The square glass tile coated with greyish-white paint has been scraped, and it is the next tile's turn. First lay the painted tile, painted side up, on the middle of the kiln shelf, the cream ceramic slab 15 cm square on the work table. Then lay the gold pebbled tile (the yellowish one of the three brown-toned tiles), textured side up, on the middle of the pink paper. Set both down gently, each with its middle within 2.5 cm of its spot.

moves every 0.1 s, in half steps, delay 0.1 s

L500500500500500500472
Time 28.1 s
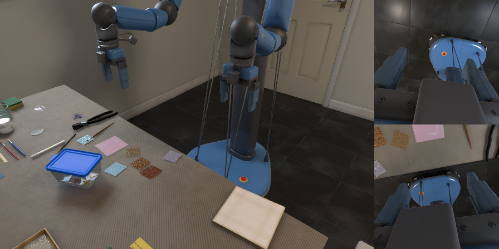C533 R433591467500600500427500568094e476543533 L537598433500600500427500568094e579564497

R497498498498500503500 L488502498499498502500
R493498492492500507500 L471508498499496502500
R487498487486500512500 L445516495498492503500
R482498481479500519500 L423522495495490506500
R479496478477500523500 L408524494493488505500
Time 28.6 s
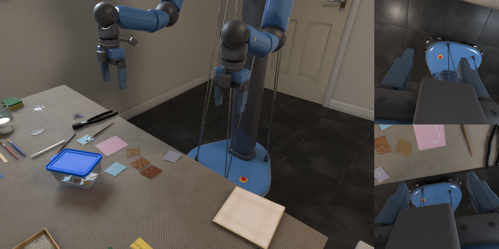C533 R431591464493599492427500568094e477545535 L529601432498600498424500565067e577563495

R477496477476500524500 L404526493493486505500
R479494478477500523500 L402528491492486507500
R484496482481500518500 L404528493492486507500
R490496487484500513500 L404526493492486507500
R493498492490500510500 L403526490492488507500
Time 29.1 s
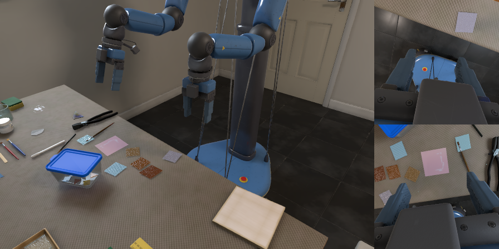C533 R425590459474593472427500568094e482550541 L502609430495599491416500555066e566560489

R495498496 L412524492493488505500
L427520493493490505500
L447514496495492503500
R500500500 L466510498
L481504498499498502500
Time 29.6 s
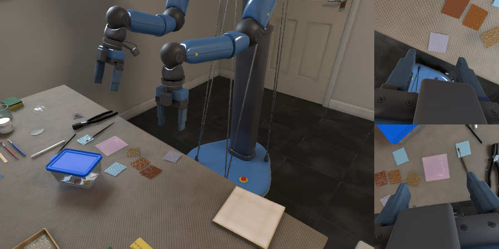C533 R424590458471591470427500568094e483552543 L482615428493599485412500547066e552554484

hold
hold
L502500501
hold
hold
R500508500e500510503 L500508500e502510501
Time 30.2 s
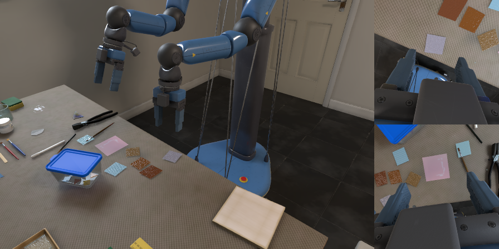C533 R425590458471591470427500568094e483552543 L480615428492599485411500546066e550553483

R500522500e500524503 L500522500e502524501
R500536500e500538503 L500536500e502536501
R500546500e500544503 L500546500e500542500
R500554500e502546504 L500554500e500544500
R500548500e500544503 L500548500e500542500
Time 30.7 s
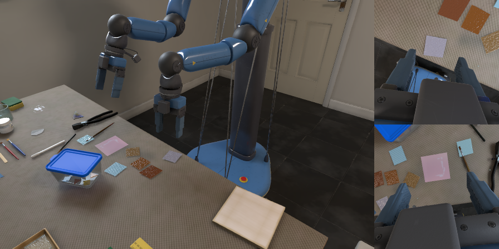C533 R425598458471591469427500568094e483559543 L480623428492599485411500546066e550560483

R502544501e500542503 L500544500e502542501
R502538501e502542501 L500538500e502542501
R500540500e502542501 L502538501e502542501
R500538500e500542500 L502540501e502542501
R500540500e502542501 L500542500e500542500
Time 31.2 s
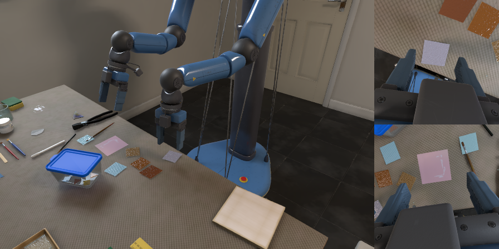C533 R425611458471591469427500568094e483571543 L480635428492598485411500546066e550572483

R500540500e502542501 L500540500e500542500
R500534500e500542500 L500532500e502542501
R500520500e500532500 L500520500e502534501
hold
hold
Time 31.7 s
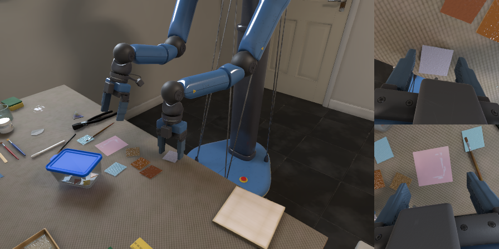C533 R424620458471591470427500568094e483582543 L480645428492599485411500546066e550583483

hold
hold
hold
L500502500
L500506500
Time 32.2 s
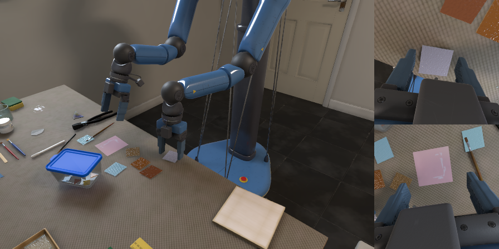C533 R424620458471591469427500568094e483582543 L480645428492599485411500546066e550583483

L500510500500502500500
L500512500
L500510500
L500508500
L500506500
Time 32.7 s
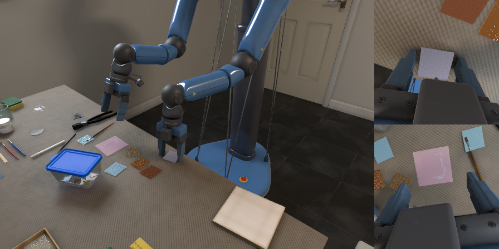C533 R424620458471591470427500568094e483582543 L480648428492599485412500547066e550583483

L500508500
L500510500
L500500500
hold
hold
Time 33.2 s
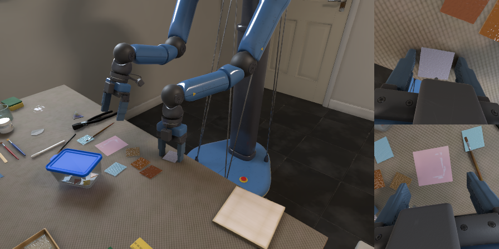C533 R425620458471591470427500568094e483582543 L480648428492599485412500547066e550583483

hold
hold
hold
L500500500500500500493
hold
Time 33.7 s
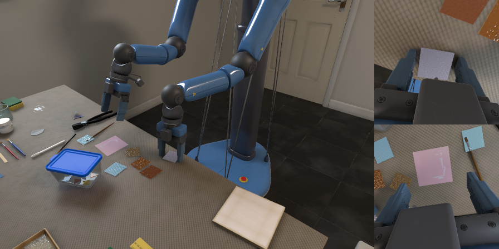C533 R424620458471591470427500568094e483582543 L480648428492599485412500547066e550583483

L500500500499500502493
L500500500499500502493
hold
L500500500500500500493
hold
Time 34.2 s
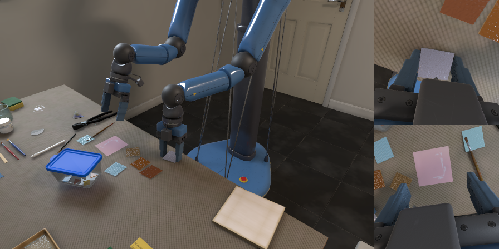C533 R425620458471591470427500568094e483582543 L480648428492598484412500547053e550583483

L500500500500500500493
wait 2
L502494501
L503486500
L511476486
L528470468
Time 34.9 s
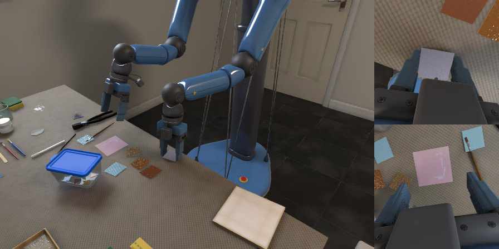C533 R424620458471591470427500568094e483582543 L481646428492598484412500547052e551583483

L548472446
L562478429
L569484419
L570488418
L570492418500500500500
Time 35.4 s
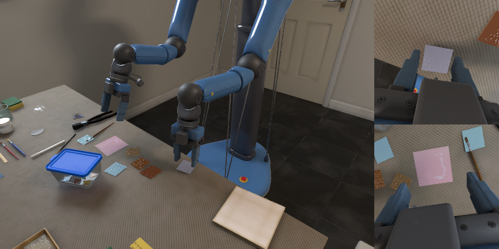C533 R425620458471591470427500568094e483582543 L496640410491598485412500547053e556583478

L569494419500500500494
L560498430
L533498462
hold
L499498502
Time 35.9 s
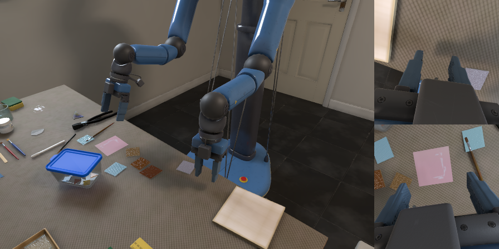C533 R425620458471591470427500568094e483582543 L510639394491599485412499547044e560581469

L498500503500500500522
L491502511
L481504524498500499500
L468504541
L458502553
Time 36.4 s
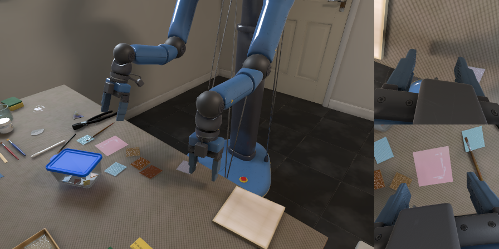C533 R425620458471591470427500568094e483582543 L506640399492598484412500547066e559582472

L453504560
L451506558500502500500
L461514549
L471520536
L484522520
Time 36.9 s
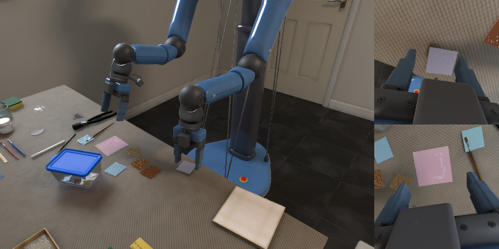C533 R424620458471591470427500568094e483582543 L495642412492598484412501548066e556584478

L494518508
L499510502
hold
hold
hold
hold
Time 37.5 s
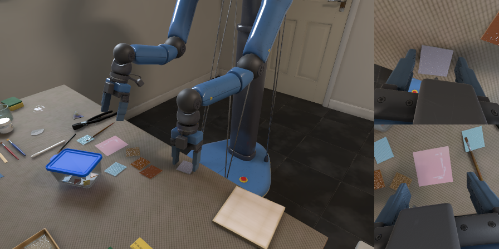C533 R424620458471591470427500568094e483582543 L493645414492598484412500548066e556584479

L500502500
L500506500
L500508500
L500508500
L500508500
L500506500
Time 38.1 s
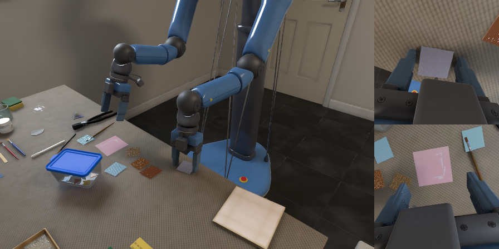C533 R424620458471591470427500568094e483582543 L493647414492598484412500548066e555584478

hold
hold
L500500500500500500493
hold
hold
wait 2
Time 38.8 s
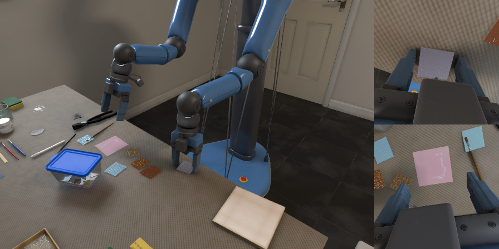C533 R424620458471591470427500568094e483582543 L493648414492598484412500548064e555583478

L501500498500500500493
hold
L500500500500500500493
hold
L500500500500500500493
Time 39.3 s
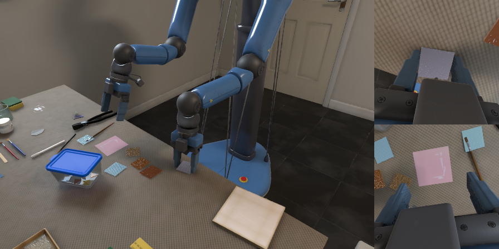C533 R424620458471591470427500568094e483582543 L493648413492598485412500548052e555583478

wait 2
L500494500
L501486498
L512476489500502500500
L523470475
L540470453500502500500
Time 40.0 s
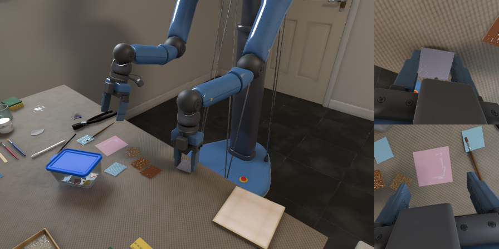C533 R424620458471591470427500568094e483582543 L494645412492598485412500548052e556584478

L555474437500504500500
L563482427500504500500
L563490427500504500500
L563492427
L563496427498504499500
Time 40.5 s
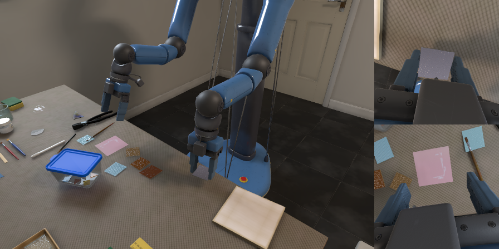C533 R425620458471591470427500568094e483582543 L509639395491598485414500551052e560581470

L562498424
L564500426500504500500
L563504427
L562508432500502500500
L553510440498502499500
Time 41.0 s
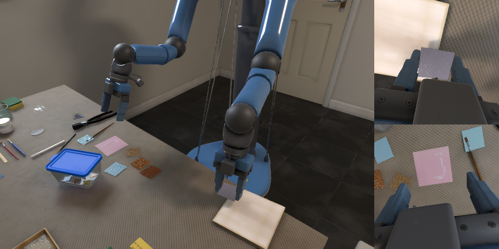C533 R424620458471591470427500568094e483582543 L526639375491599486416500554052e564574456

L543510452498502499500
L528512468
L514514483
L508512493
L504510498
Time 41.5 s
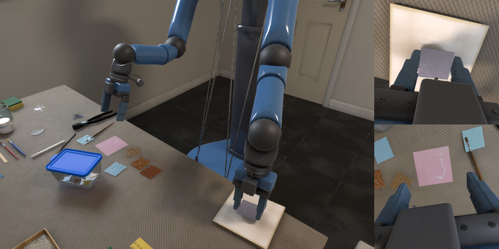C533 R425620458471591470427500568094e483582543 L536643363491599486417500555052e566566446

L500510500
L499506502
L499502502
hold
hold
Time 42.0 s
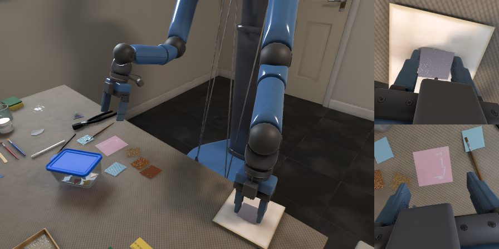C533 R424620458471591470427500568094e483582543 L537645363491599485417500555052e566565445

L500498500500500500510
L500498500500500500508
hold
hold
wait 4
R505506494500494500468 L500492500
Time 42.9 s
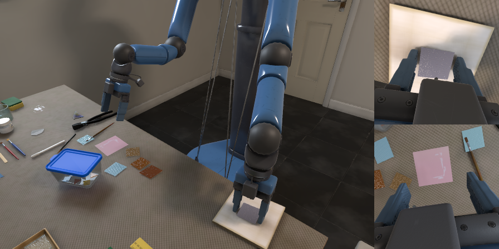C533 R424620458471591470427500568094e483582543 L537645363491599485417500555060e566565445

R512510484500486500500 L502482501
R523512475500476500500 L502472504
R530512465500470500500 L502462507
R534508458500466500500 L505446517
R536504457498464499500 L511436532
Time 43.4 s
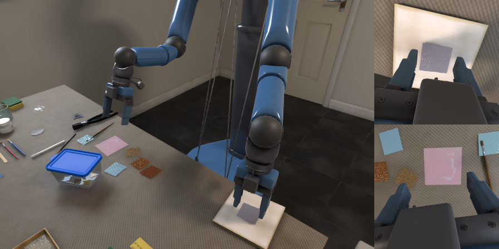C533 R429623452476591466417499555094e483581541 L537639364491598485417501555060e567568447

R536506457498466499500 L515438545
R535508459500466500500 L516442551
R533516462500466500500 L516450548
R529528467498466499500 L513458541502502501500
R524538473498464499500 L510468529
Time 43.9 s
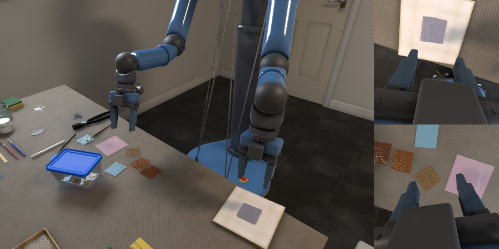C533 R439626441489591460403500525062e482577535 L541623375491598485416501555060e570578459

R518544481500464500500 L508478519
R514548488500466500500 L503488510
R511548493500468500500
R507542498500472500500
R504534498500476500500
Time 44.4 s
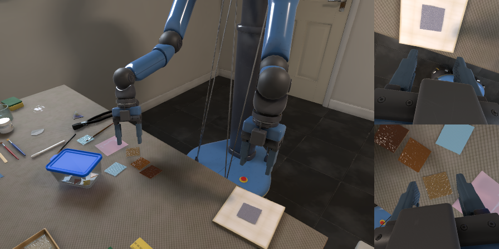C533 R444638436504591459400500492062e479572529 L542618380490598485417500556060e572580462

R503528500500486500500
R502522501500494500500 L502498501
R500512500
hold
hold
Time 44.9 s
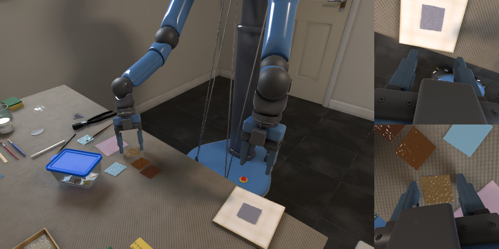C533 R444646435509591459402500479062e476567526 L542617380490598486417500556060e572580462

R502500501
R503504502
R504506501
R503508500
R500506500
